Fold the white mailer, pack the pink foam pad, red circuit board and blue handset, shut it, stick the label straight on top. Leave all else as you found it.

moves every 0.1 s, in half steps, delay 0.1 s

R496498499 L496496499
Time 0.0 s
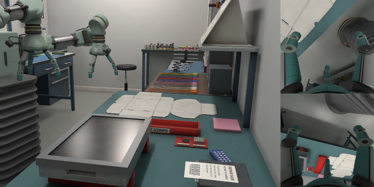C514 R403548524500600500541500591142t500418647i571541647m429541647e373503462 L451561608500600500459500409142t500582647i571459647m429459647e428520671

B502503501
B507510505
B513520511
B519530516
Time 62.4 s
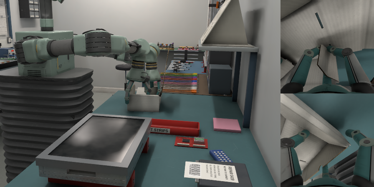C514 R495587582489599496401489496108t500440647i553531646m440524646e462519527 L519595620507599490496511599000t500507644i504493645m493494646e489549689

R497498474496500507500m504502500
R497480474498508508500m503503500
R497472474497510510500t500502500m503503500
R499470475499508512500m501502500
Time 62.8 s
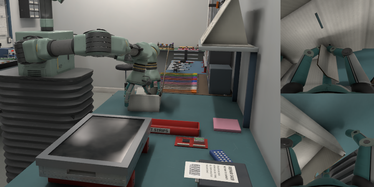C514 R493589577481598491402481491108t500435646i553531646m447525646e462519527 L519595619507599490496511599000t500507644i504493645m493494646e489549689

R501470475500508515500t500505501m500503500
R503468474503504518500t500506501m499503500
R505464474509498519500t500508501m499503500
R508460477510498524500t500509501
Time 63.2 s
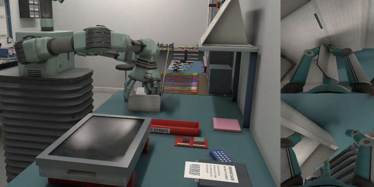C514 R493584575472596493405472490109t500433646i553531646m448529647e462515528 L519595619507599489496511599000t500506644i504492645m493494646e489549689

R513458483510502525500t500509501
R517468499497524520500t500509501
R520484518481554507500t500508501
R524496532467572499500
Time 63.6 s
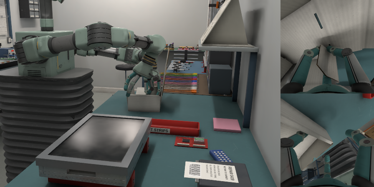C514 R495577573458591499410459488106t500438647i553531646m447530647e463512533 L519595619507599489496511599000t500506644i504492645m493494646e489549689

R526502532463574498500
R532508528462564494500
R535520522460548487500t500496499
R529520514469530485500t500493499
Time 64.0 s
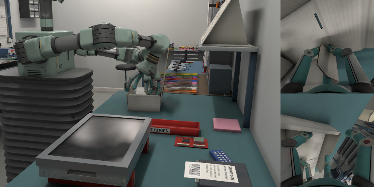C514 R499577580459591498414462535100t500448647i553531646m447530647e466513541 L519595619507599489496511599000t500506644i504492645m493494646e489549689

R517514505482514491500t500490499
R507506498493506496500t500489500
Rt500489500
Rt500488499
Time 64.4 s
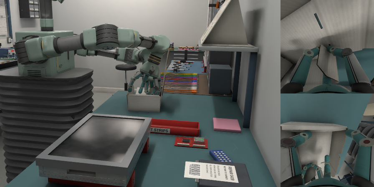C514 R503579582464593490418473550102t500446647i553531646m447530647e468514547 L519595619507599489496511599000t500506644i504492645m493494646e489549689

Rt500488499
Rt500487499
hold
Rt500488499
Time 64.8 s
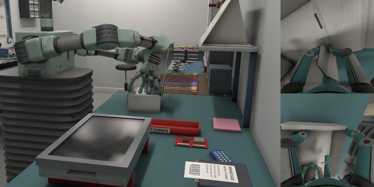C514 R503579582464593490417474550104t500442647i553531646m447530647e468514547 L519595619507599489496511599000t500506644i504492645m493494646e489549689

Rt500488499
hold
Rt500488498
hold
